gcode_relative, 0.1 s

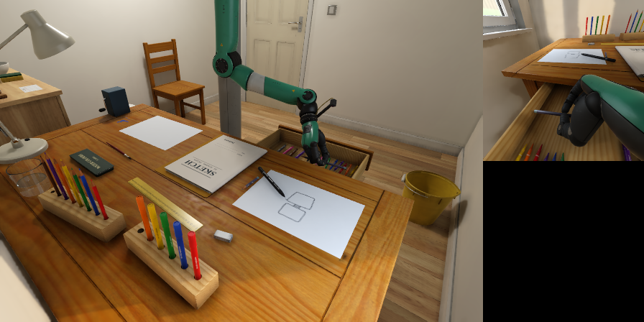R 446 303 62, 39 42 -82, 73 -68 0, 0, tips 24 45 133, 27 67 136, 9 54 80. Camera 1203 -103 580, -84 10 -53, 12 99 0

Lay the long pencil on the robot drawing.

G91 G1 X6.1 Y-3.4 Z21.0 A0.0 B0.0 C0.0 S0.1
M100 (thumb) 1.0 1.0 -1.0
M100 (index) 1.0 -1.0 -1.0
M100 (middle) 0.0 1.3 -0.4
